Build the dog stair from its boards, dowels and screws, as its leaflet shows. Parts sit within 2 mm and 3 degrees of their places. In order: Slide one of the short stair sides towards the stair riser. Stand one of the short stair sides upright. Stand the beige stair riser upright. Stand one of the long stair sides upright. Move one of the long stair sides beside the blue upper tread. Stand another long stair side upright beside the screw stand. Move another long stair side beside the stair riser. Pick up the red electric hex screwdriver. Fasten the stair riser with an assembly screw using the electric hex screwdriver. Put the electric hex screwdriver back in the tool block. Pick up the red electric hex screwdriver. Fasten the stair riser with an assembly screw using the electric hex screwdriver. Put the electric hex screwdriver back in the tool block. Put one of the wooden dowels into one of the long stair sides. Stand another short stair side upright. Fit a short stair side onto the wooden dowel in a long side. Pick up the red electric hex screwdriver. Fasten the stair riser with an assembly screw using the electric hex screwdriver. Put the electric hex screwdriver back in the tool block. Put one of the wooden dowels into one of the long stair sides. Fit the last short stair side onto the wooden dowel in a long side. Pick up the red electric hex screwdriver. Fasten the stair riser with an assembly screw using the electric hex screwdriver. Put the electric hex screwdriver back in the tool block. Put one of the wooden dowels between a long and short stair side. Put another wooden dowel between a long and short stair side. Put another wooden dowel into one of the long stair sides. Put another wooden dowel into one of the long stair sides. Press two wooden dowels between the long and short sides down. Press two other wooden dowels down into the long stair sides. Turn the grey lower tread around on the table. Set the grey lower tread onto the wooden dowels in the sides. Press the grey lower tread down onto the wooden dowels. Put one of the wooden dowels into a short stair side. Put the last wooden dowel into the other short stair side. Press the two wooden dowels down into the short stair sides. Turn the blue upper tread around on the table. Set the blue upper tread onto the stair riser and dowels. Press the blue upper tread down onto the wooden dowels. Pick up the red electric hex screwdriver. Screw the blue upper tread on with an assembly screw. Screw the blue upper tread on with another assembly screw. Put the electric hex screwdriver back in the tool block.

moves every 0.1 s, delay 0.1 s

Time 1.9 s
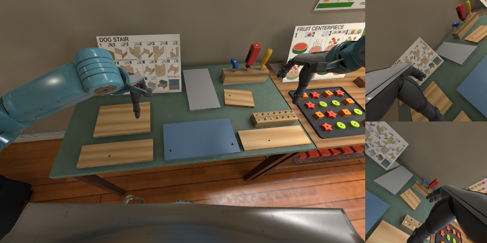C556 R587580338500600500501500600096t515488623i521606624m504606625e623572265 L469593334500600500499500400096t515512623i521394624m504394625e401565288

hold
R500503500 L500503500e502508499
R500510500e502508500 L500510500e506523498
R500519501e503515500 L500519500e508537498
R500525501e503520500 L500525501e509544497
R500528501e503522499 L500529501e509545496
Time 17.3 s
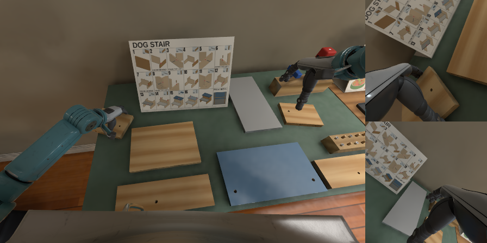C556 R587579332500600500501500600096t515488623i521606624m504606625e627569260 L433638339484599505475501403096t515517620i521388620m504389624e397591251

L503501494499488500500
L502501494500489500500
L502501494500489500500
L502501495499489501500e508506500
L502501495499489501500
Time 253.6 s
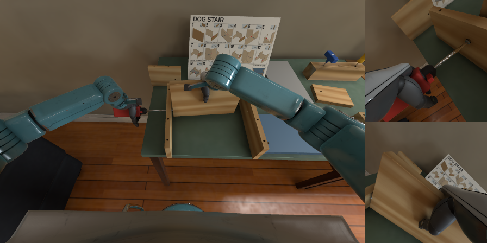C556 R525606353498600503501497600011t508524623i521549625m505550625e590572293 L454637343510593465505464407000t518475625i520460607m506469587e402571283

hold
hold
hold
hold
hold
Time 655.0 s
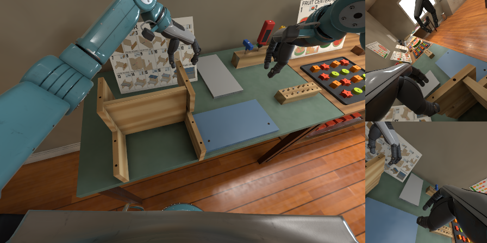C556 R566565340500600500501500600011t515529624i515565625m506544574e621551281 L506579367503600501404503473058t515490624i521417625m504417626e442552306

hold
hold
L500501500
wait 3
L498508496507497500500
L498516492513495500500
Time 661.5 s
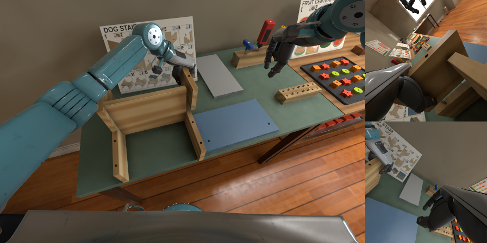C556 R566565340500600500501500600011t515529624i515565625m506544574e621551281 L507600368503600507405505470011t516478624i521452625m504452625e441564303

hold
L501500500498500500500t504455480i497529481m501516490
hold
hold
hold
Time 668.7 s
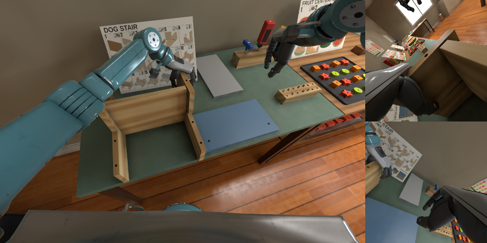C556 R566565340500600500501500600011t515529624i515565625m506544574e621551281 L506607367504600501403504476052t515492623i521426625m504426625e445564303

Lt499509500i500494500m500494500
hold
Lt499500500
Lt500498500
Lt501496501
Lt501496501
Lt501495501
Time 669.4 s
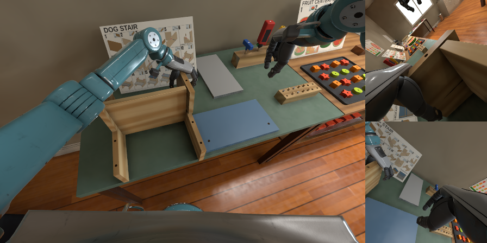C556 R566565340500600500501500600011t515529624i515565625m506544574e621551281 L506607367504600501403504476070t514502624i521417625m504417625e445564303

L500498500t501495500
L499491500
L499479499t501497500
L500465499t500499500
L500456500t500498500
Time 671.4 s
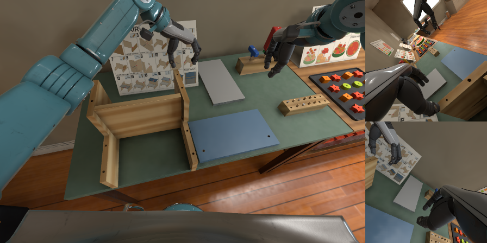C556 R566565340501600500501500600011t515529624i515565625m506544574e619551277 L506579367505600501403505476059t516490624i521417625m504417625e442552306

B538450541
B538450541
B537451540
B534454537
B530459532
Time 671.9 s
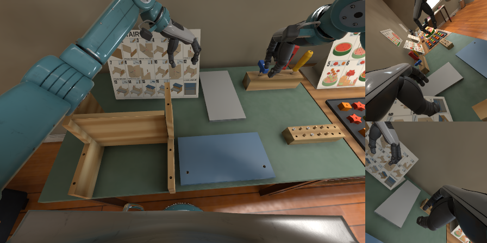C556 R566565340500600500501500600011t515529624i515565625m506544574e621551280 L505579367504600501403505476058t516490624i521417625m504417625e443552306

B525467526
B519475520
B511484513
B504494506
hold
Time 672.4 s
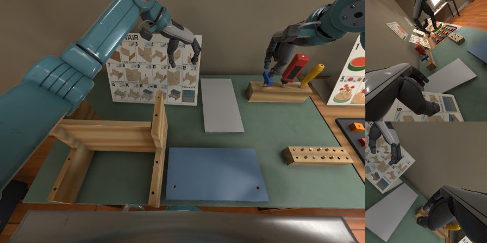C556 R566565340500600500501500600011t515529624i515565625m506544574e620551280 L505579367504600501403504476058t516490624i521417625m504417625e442552306

hold
hold
hold
hold
hold
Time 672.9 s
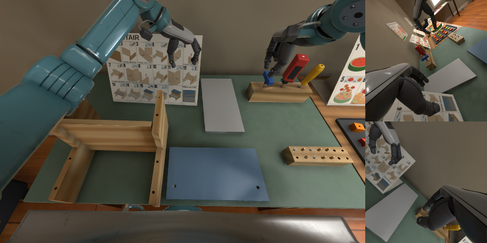C556 R566565340500600500501500600011t515529624i515565625m506544574e621551280 L505579367504600501403505476058t516490624i521417625m504417625e443552306

hold
Rt500495501i500507502m500500504
Rt500483502i500520503m499505523
Rt500470501i502531501m497528544
Rt500466498i505531497m496551544
Rt500475496i506521496m498554526
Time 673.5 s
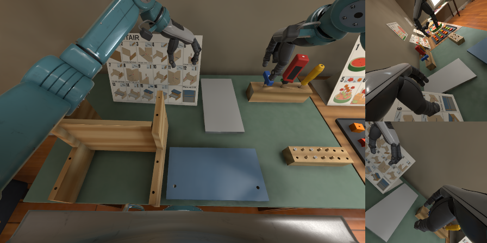C556 R566565340500600500501500600039t515513627i515585628m505549599e621551281 L506579367504600501403505476058t516490624i521417625m504417625e443552306

Rm502533507
Rm502518500
hold
hold
Rm500501500
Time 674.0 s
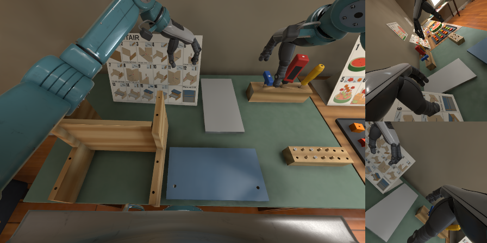C556 R566565340500600500501500600096t515488623i521603625m504605625e621551281 L506579367504600501403505476058t516490624i521417625m504417625e443552306

hold
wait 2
R509501507502498493500t500504501i500499500m500499500 L491498496500494500500
R518501515503497486500t500513502i500494501m500493500 L482496492500488500500
R523501519504496483500t500517502i500490500m500488500 L476495490499485500500
R524502520504496482500t500514501m500488500 L476494489499485500500
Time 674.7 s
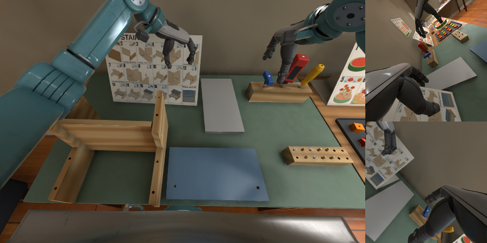C556 R572565344513599503498497600089t515496624i521597627m504602625e621550281 L501578365504600502406505466058t516490624i521417625m504417625e437555305

R525503520504495482500t500511500i500496498m500488500 L476494489499485500500
R525503519504495482500t500504500i500494499m500488500 L476495489499485501500
R525502519505496481500i500500499m499500500 L475495490499484501500
R525503520505496481500t501514499i500492500m500498499 L476495490499484500500
R525503520505495482500t500501500i500497500m500497500 L476494490499485500500
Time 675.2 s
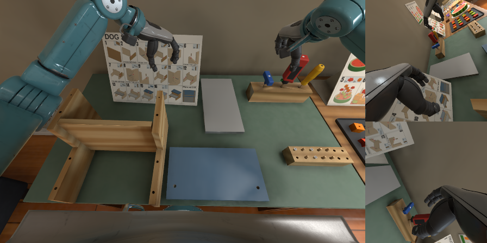C556 R586566355543589513488492599066t515508625i521589625m504588626e621548281 L488575359503600502420503441058t516490624i521417625m504417625e423559301

R525503519504495482500t500504500i500493501m500496500 L476495489499485501500
R525504519504496482500t500495500i500498500m500497500 L476494490500485501500
R525504519505496482500 L475494490499485500500
R525504520505495482500 L475495490499484500500
R526504520504495481500m500499500 L476495489499484501500
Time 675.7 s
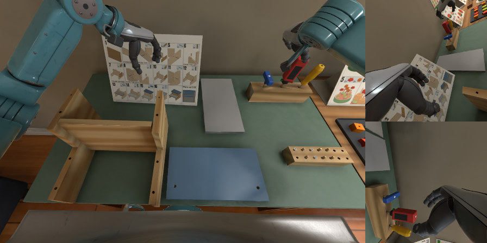C556 R600567366568569523477490597058t515511625i521583625m504584625e622549280 L475572354502600502439503421058t516490624i521417625m504417625e412561296

R526504519504495481500 L476494489499485501500
R526504519505495482500 L476494490499485500500
R526504519505495482500e502499498 L476495490499484500500
R526504520504496482500e501501498 L476495489499484501500
R526504520504495482500e500503499 L475494489499485501500
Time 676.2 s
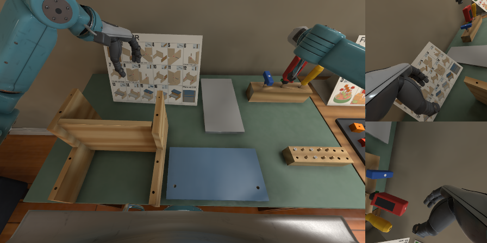C556 R614568376584541534466492594058t515510624i521583625m504583625e623550278 L463569348501600501464502407058t516490624i521417625m504417625e404560291

R526506519504495482500 L476494490499485501500
R527505519505495482500 L477495490499485501500
R526505519505495482500 L477495490500485501500
R524504518504496484500 L478495491500486500500e488493492
R520503515503496486500 L482496492499489500500e488490493
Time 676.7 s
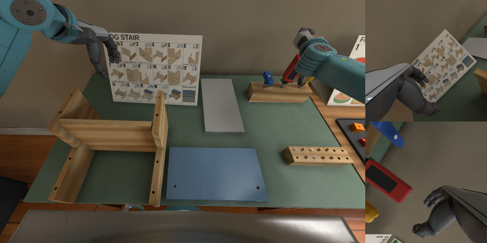C556 R629569388590507544456498590058t515510624i521583625m504583625e622553279 L449566342500600501493501400058t516490624i521417625m504417625e396558285

R512502509502498492500 L489498495499493500500e492492496
R505502503501499497500 Le498496499
hold
hold
hold
hold
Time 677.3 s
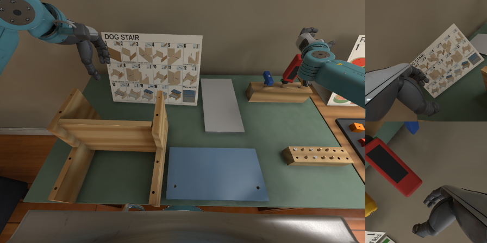C556 R632570390589500546454500589058t515510624i521583625m504583625e621554279 L446565341500600500499500400058t516490624i521417625m504417625e393556284

R499509500
R499517500
R499519500
R500516500
R500509500
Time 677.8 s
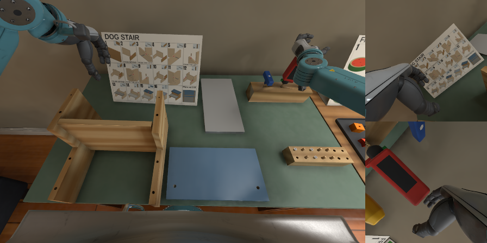C556 R632576390589500546454500589058t515510624i521583625m504583625e620556279 L446565341500600500499500400058t516490624i521417625m504417625e393556284

hold
hold
R500501500
R500503500
R500505500
R500506500
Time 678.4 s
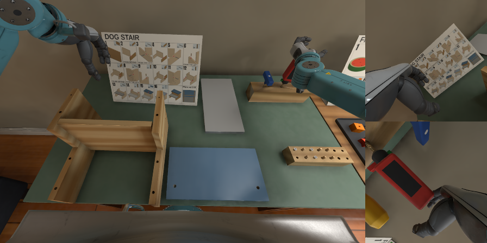C556 R632578390589500546454500589058t515510624i521583625m504583625e619558280 L446565341500600500499500400058t516490624i521417625m504417625e393556284

R500506500
R500506500
R500506499
R501506499
R501505500
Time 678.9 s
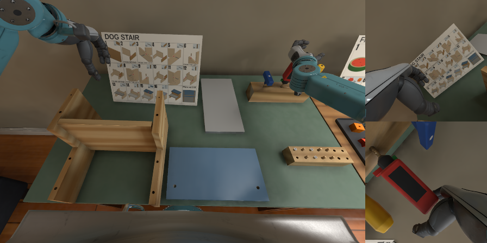C556 R632581390589500546454500589058t515510624i521583625m504583625e619559280 L446565341500600500499500400058t516490624i521417625m504417625e393556284

R500503500
hold
R500500500
hold
hold
R500512500
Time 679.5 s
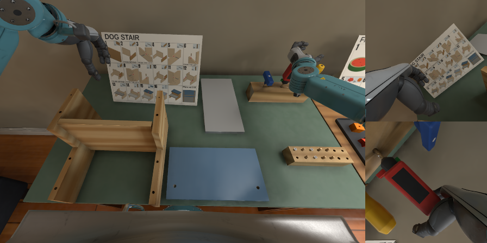C556 R632583390589500546454500589058t515510624i521583625m504583625e618560280 L446565341500600500499500400058t516490624i521417625m504417625e393556284

R500524500
R500532500e490511505
R500532500
R500530500
R501528500
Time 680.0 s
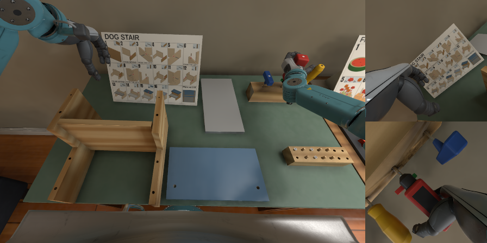C556 R632595390589500546454500589058t515510624i521583625m504583625e615564281 L446565341500600500499500400058t516490624i521417625m504417625e393556284

R503521502
R505514503
R504507502
R502503501
hold
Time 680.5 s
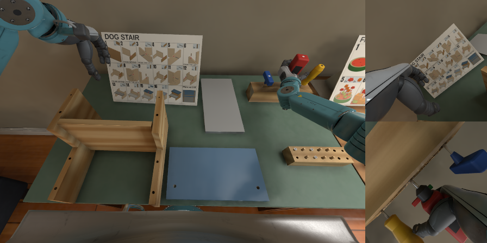C556 R634603391589500546454500589058t515510624i521583625m504583625e609569283 L446565341500600500499500400058t516490624i521417625m504417625e394556284

hold
R500500500i500493500m500493500
Ri501485501m500485502
Ri501478497m500478494
Rt499512500i500476494m500477491
Rt498522499i499477492m501478489
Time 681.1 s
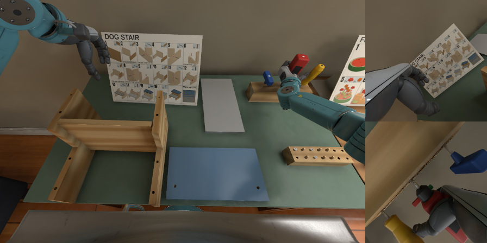C556 R634604391589500546454500589044t515510624i522569625m504569625e609569283 L446565341500600500499500400058t516490624i521417625m504417625e393556284

Rt497521499i498479489m501481487
Rt497515499i498480488m501483488
Ri499481487
Rt501512499i499484489 L500499500
Rt503513499i498488492m500497497
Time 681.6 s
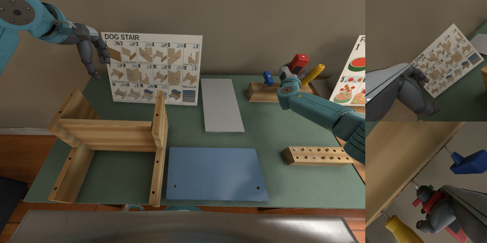C556 R634604391589500546454500589007t511520624i520546614m505539607e609569283 L446565341500600500499500400058t516490624i521417625m504417625e393556284

R501500499499500500500t504514499i498491495m500497497
R501500499
hold
Rt500518500i498488488m500494488
Rt498521499m500491485
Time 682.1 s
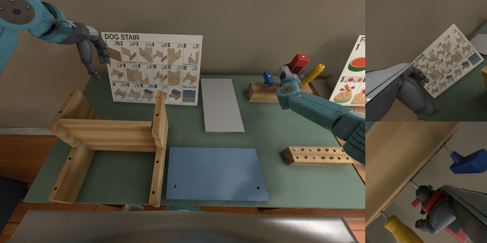C556 R634603391589500545455499589004t514521624i521544612m505536604e609569283 L446565341500600500499500400058t516490624i521417625m504417625e394556284

Rt497522499m500493489
Rt497526497i499492494m500496495
Rm500496496
Rt498529496
Rt500528497i499492495m500496496
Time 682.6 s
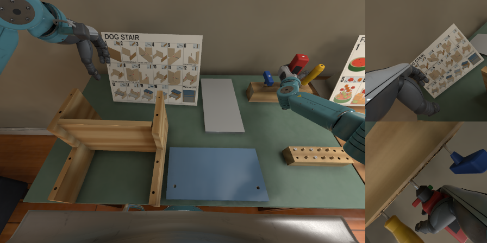C556 R634604391589500545455499589005t511517625i520541607m505533597e609569283 L446565341500600500499500400058t516490624i521417625m504417625e394556284

hold
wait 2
R501491500
R501481500
R502470500
R501464499
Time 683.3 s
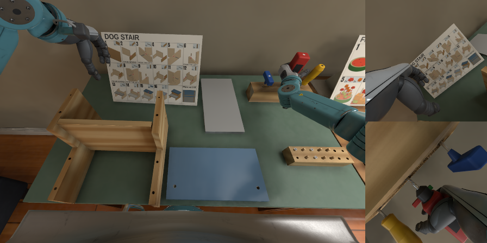C556 R634601391589500545455499589006t510517625i520542607m505534597e611568283 L446565341500600500499500400058t516490624i521417625m504417625e394556284

R501459499
R501457500e516477495
R501456500
R500456500
R499457500
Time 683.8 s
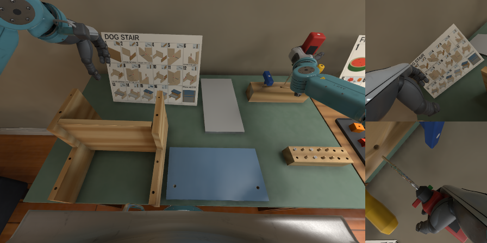C556 R634579391589500545455500589006t510517625i520542607m505534597e620556280 L446565341500600500499500400058t516490624i521417625m504417625e393556284

R500457500
R500460500
R500463500
R500469500
R500476500
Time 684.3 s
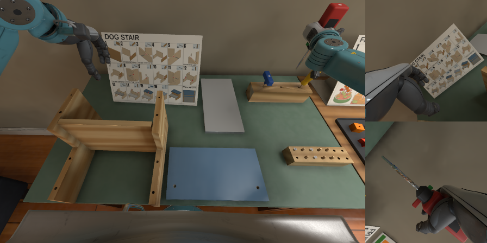C556 R634560391589500546454500589006t510517625i520542607m505534597e622550279 L446565341500600500499500400058t516490624i521417625m504417625e393556284

R499487500
R500495500
R500499500500500501500
Re501495500
hold
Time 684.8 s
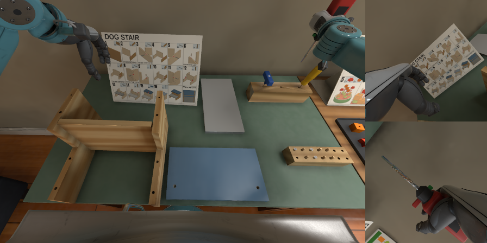C556 R634554391589500546454500589006t510517625i520542607m505534597e623548279 L446565341500600500499500400058t516490624i521417625m504417625e393556284

hold
hold
B498498499
B493491496
B486480491
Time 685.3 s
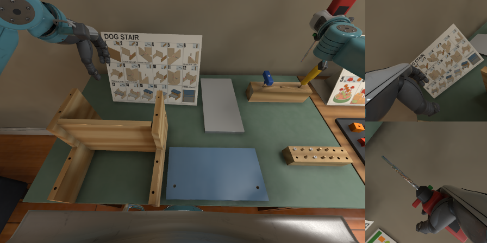C556 R634554391589500546454500589006t510517625i520542607m505534597e624546278 L447565341501600500499500400058t516490624i521417625m504417625e394556283

B479469487
B472460484
B467454481
B465451479
B464449478
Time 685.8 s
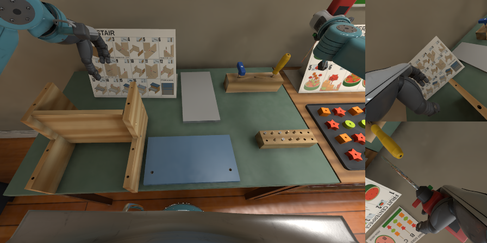C556 R634554391589500545455500589006t510517625i520542607m505534597e620546282 L447565341500600500499500400058t516490624i521417625m504417625e390556285

B464450479
B466453480
B470458482
B475465485
B482474489
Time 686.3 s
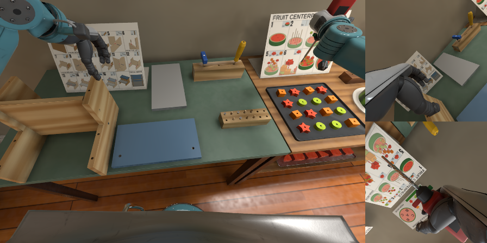C556 R634554391589500546454500589006t510517625i520542607m505534597e621546281 L446565341500600500499500400058t516490624i521417625m504417625e391556285

B489484493
hold
hold
hold
hold
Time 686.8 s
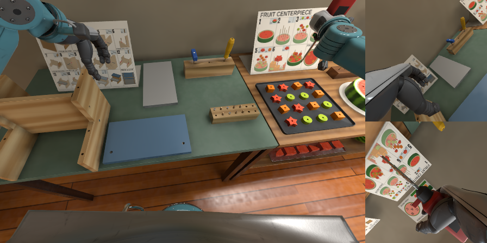C556 R634554391589500546454500589006t510517625i520542607m505534597e624546278 L447565341500600500499500400058t516490624i521417625m504417625e394556284

hold
hold
hold
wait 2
R488502496500498501500 L507506503500502500500
R474505492500496501500 L515513506500505500500
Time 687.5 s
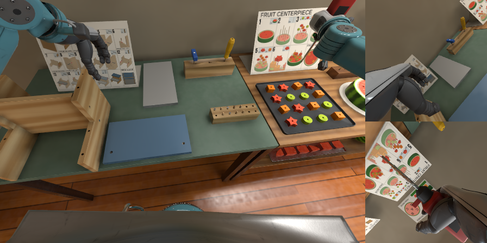C556 R634554391589500546454500589006t510517625i520542607m505534597e623546279 L446565341500600500499500400058t516490624i521417625m504417625e393556284

R462507488500494501500 L521518508500507500500
R457508486500494501500 L523519509500508500500
R453509484500493501500 L526521510500509500500
R450510484499493501500e498505501 L527523511500509500500
R449510484499492501500e497504503 L528524512501509500500
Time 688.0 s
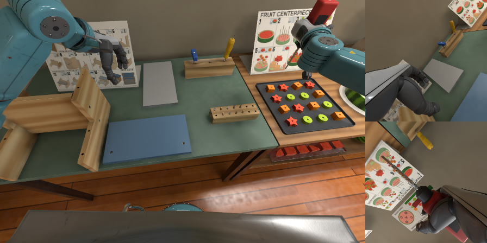C556 R615558385584501554446499584006t510517625i520542607m505534597e624549277 L457574345500600500487500401058t516490624i521417625m504417625e399560287

R449510484500492501500e495507504 L529524512501510500500
R450510484500493501500e493508506 L530525512500510500500
R450510484500493501500e490509509 L530525512500510500500
R449511484500492500500e488510510 L529525512501510499500
R450510484500492500500e487510510 L529525512501510499500
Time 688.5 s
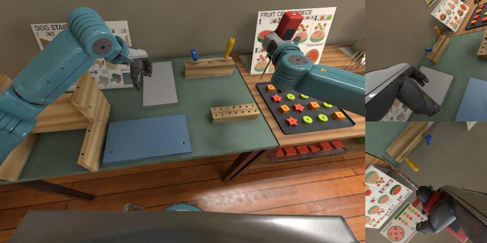C556 R589563377576502565435498576006t509517625i520542607m505534597e621553279 L472587352499600499470499405058t516490624i521417625m504417625e409566291

R450509484500493501500e485511512 L529524511501510500500
R450510484499493501500e483512513 L530524511500510500500
R450510485499492501500e481512513 L529524512500510500500
R452511485500492501500e480513511 L528523512501509499500
R457519486500493501500e479516509 L526521510501508499500
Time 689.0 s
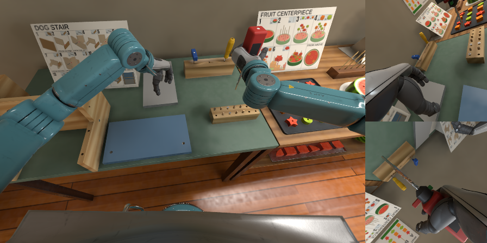C556 R560569368565502576424498565006t509517625i520542607m505534597e611560286 L489601359499600499452499413058t516490624i521417625m504417625e422571295

R465527488500495501500e481518506 L523520508500508500500
R479533493499497500500e486518501 L520517508500507500500
R492533497e492515497 L518514507501506500500
R499528499e496511496 L515511506501505500500
R500521500 L512510505501504500500
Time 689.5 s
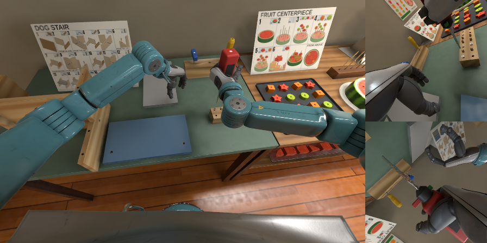C556 R547582364560502580420498560006t509517625i520542607m505534597e605568287 L499610363500600500442499419058t516490624i521417625m504417625e431572297

R500511500 L507506503
hold
hold
R500499500
hold
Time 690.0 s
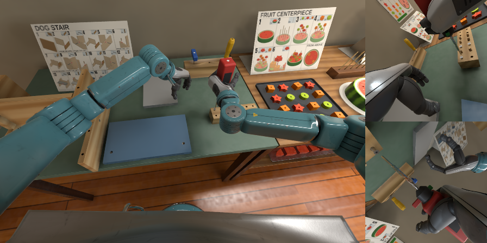C556 R547588364560502580420498560006t509517625i520542607m505534597e604570286 L503612364500600500439500421058t516490624i521417625m504417625e434572298

hold
R500504501
R500509501500500500500
R500508500
hold
hold
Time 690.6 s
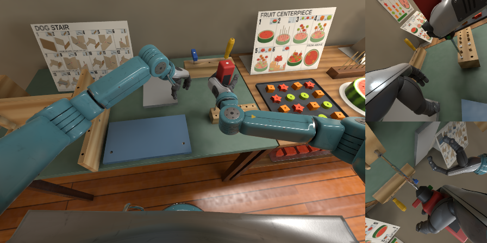C556 R547591365560502580420498560006t509517625i520542607m505534597e603572286 L503612364500600500439500421058t516490624i521417625m504417625e434572298

hold
R499500500
hold
L500500500
R500499500
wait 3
R500501500
R500502500
R500503500
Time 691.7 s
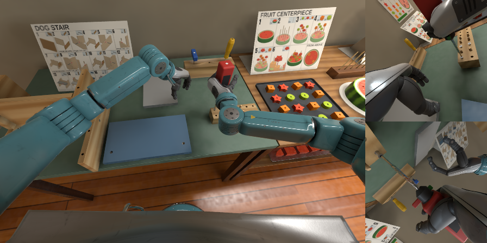C556 R547591365560502580420498560006t509517625i520542607m505534597e603572286 L503612364500600501439500421058t516490624i521417625m504417625e434572298

R500502500
R500502500
R500503499
R500504499
hold
